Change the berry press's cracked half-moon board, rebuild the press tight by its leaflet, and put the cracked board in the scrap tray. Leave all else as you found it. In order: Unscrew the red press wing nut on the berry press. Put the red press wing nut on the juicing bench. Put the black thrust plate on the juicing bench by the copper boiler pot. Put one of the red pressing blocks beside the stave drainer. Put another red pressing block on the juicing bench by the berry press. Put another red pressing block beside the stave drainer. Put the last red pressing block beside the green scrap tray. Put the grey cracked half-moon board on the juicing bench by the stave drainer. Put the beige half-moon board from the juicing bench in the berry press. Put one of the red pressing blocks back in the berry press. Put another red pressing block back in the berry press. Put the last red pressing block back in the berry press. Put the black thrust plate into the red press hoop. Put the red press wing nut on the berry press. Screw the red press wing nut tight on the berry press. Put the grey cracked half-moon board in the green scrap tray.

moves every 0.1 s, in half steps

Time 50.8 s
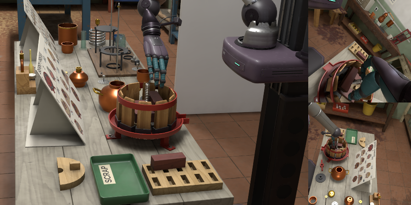C523 R515647650493600499536501407067t517493624i519532578m504618623r487614619l471607601e552526704

hold
hold
hold
R502522501
R502548499
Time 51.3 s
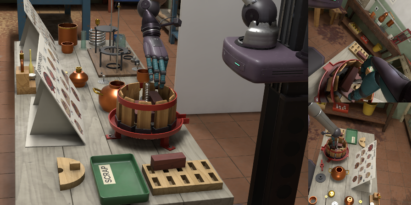C523 R515649650493600499536502407067t517493624i519532578m504618623r487614619l471607601e552526704

R502570499
R500576500
R500568500
R502556501
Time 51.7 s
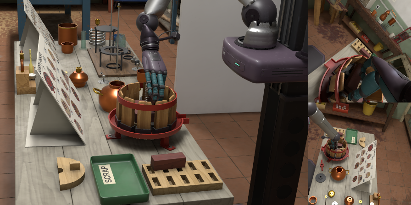C523 R515661650493600499536501407067t517493624i519532578m504618623r487614619l471607601e543535707

R504534499
hold
R502504501
hold
hold
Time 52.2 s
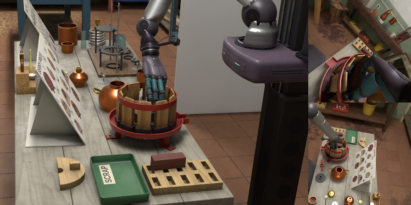C523 R515664650493600499536502407067t517493624i519532578m504618623r487614619l471607601e540539708

Rt500508500m500485503
Rm500480504
Rm500480503
Rt499506501m500480502
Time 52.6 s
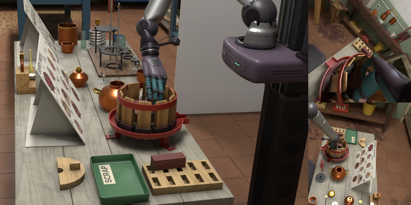C523 R515664650493600499536502407058t517497624i519532578m504606626r487614619l471607601e540539708

Rt498511501m500480501
Rt498517501m500480501
Rt497524501m501480501
Rt497529500
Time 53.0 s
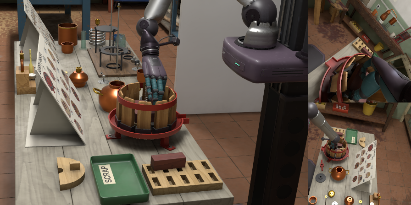C523 R515664650493600499536501407058t517496624i519532578m503604626r487614619l471607601e540539708

Rt497534498
hold
hold
hold
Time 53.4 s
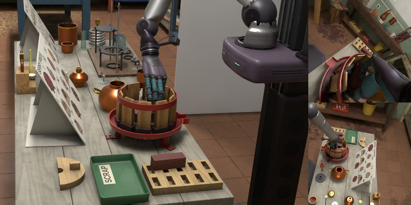C523 R515664650493600499536502407054t515501624i519532578m503610626r487614619l471607601e540539708

hold
R502472501
R502442501
R502412501
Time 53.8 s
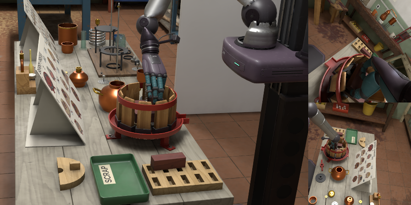C523 R515661650493600499536502407054t515502624i519532578m503610626r487614619l471607601e543536707

R504400499
R502400501
R502410501e561444470
R502438501
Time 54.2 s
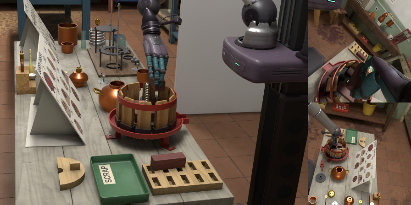C523 R515644650493600499536502407054t515502624i519532578m503610626r487614619l471607601e554525703

hold
hold
hold
hold
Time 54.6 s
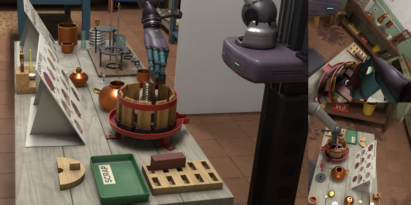C523 R515641650493600499536502407054t515502624i519532578m503610626r487614619l471607601e557522702

R476498476500490500500
R447500453500482500500
R421502429500472500500
R410506422500470500500
